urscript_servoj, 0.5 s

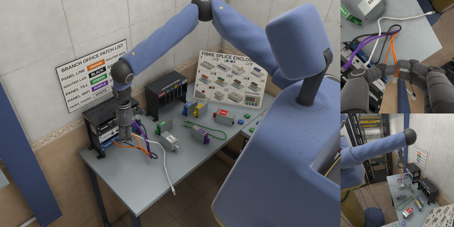R joints 105 7 -113 101 -66 11 45, 687 131 214, 0 1 -100, -75 66 0, 0, tips 0 -11 157, 15 8 159, -15 13 160. Torso joints 890. Base. Camera -125 637 1205, 54 -51 -67, -69 -73 1
servoj([1.8393, 0.1183, -1.9664, 1.7616, -1.1580, 0.1861, 0.7814])
rq_move(255)
set_thumb([0.000, -0.011, 0.157])
set_index([0.015, 0.008, 0.159])
set_middle([-0.015, 0.013, 0.160])
set_torso([0.890])
set_base([0.000, 0.000, 0.0000])

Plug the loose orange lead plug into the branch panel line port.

servoj([1.8444, 0.2728, -1.9648, 1.7787, -1.2346, 0.2096, 1.1662])
set_thumb([0.000, 0.001, 0.150])
set_index([0.015, 0.000, 0.154])
set_middle([-0.015, -0.001, 0.153])
set_torso([0.891])
set_base([0.000, 0.000, 0.0004])
